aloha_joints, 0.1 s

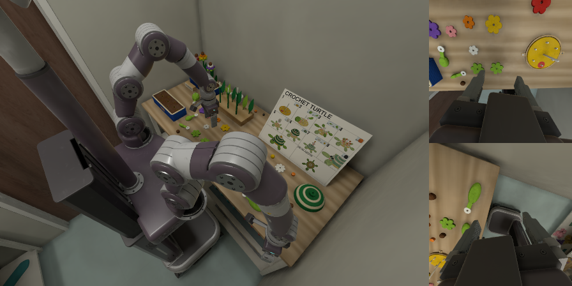R joints 62 5 45 107 0 22 0, 200 -454 120, 0 -1 -100, -88 -47 0, 94. L joints -12 19 19 111 0 31 -1, 403 113 168, 1 0 -100, -23 -97 0, 67. Torso joints 745. Base. Camera -6 -453 876, 37 49 -79, 76 -64 -4
[-0.215, 0.328, 0.327, 1.929, 0.001, 0.545, -0.014, 0.71, 1.083, 0.096, 0.785, 1.863, -0.005, 0.390, 0.007, 1.00, 0.745, 0.000, 0.000, 0.000]

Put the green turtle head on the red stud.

[-0.119, 0.363, 0.336, 1.902, -0.023, 0.523, -0.014, 0.71, 1.083, 0.095, 0.785, 1.864, -0.006, 0.389, 0.008, 1.00, 0.745, 0.000, 0.000, 0.000]
